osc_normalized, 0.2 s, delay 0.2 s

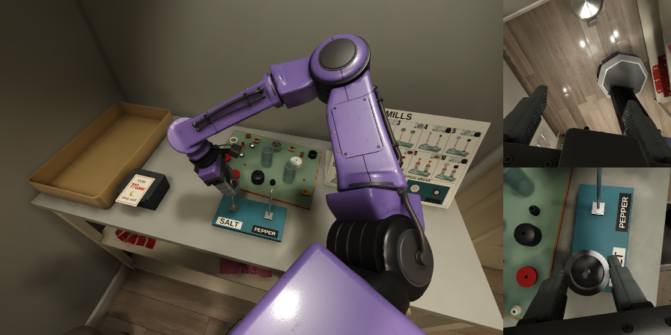R 428 -270 158, -27 -31 -91, -75 66 0, 49. L 363 434 458, 0 0 -100, 0 -100 0, 94. Base. Head -43 50. Camera 106 -53 682, 47 -45 -76, -69 -73 0

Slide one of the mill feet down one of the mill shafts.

[-0.001, 0.002, -0.203, 0.000, 0.000, 0.000, 0.16, 0.000, 0.000, 0.000, 0.000, 0.000, 0.000, -1.00, 0.000, 0.000, 0.000, 0.000, 0.000]
